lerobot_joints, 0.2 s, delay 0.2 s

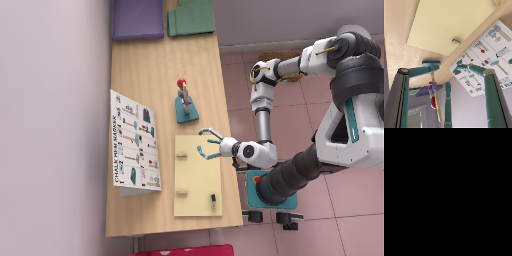R joints 27 25 -88 119 -16 -116 72, 428 -97 935, 62 -38 -69, 78 24 57, 53, tips 0 -33 199, 28 17 199, -29 17 199. Torso joints 528. Camera 437 299 2063, 4 -37 -93, -100 -6 -2
{"j1.pos": 27.0, "j2.pos": 25.3, "j3.pos": -88.3, "j4.pos": 118.8, "j5.pos": -15.6, "j6.pos": -115.5, "j7.pos": 72.4, "grip.pos": 31, "thumb_x.pos": 0.0, "thumb_y.pos": -33.1, "thumb_z.pos": 199.0, "index_x.pos": 28.2, "index_y.pos": 16.6, "index_z.pos": 199.1, "middle_x.pos": -28.9, "middle_y.pos": 17.0, "middle_z.pos": 199.5, "t1.pos": 527.6}

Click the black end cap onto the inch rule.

{"j1.pos": 10.4, "j2.pos": 7.7, "j3.pos": -72.0, "j4.pos": 108.0, "j5.pos": -27.8, "j6.pos": -112.9, "j7.pos": 65.3, "grip.pos": 30, "thumb_x.pos": 0.0, "thumb_y.pos": -33.1, "thumb_z.pos": 198.8, "index_x.pos": 28.5, "index_y.pos": 16.7, "index_z.pos": 199.2, "middle_x.pos": -29.1, "middle_y.pos": 17.1, "middle_z.pos": 199.5, "t1.pos": 527.6}
